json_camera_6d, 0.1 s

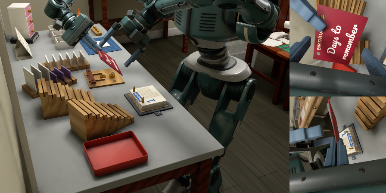R -164 -164 1147, 72 70 -3, -68 71 19, 1. L -102 -148 1138, -68 71 18, 68 51 53, 110. Base. Camera 1464, 0 -86 -51
{"right": {"position": [-0.164, -0.164, 1.147], "rotation": [-0.152, 0.112, -0.982, -0.680, 0.709, 0.187], "gripper": 0.001}, "left": {"position": [-0.102, -0.148, 1.138], "rotation": [-0.288, -0.483, 0.827, 0.677, 0.508, 0.533], "gripper": 0.110}, "base": [0.000, 0.000, 0.000]}

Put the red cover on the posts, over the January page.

{"right": {"position": [-0.164, -0.164, 1.147], "rotation": [-0.152, 0.112, -0.982, -0.680, 0.709, 0.186], "gripper": 0.000}, "left": {"position": [-0.118, -0.134, 1.142], "rotation": [-0.280, -0.484, 0.829, 0.678, 0.511, 0.528], "gripper": 0.110}, "base": [0.000, 0.000, 0.000]}
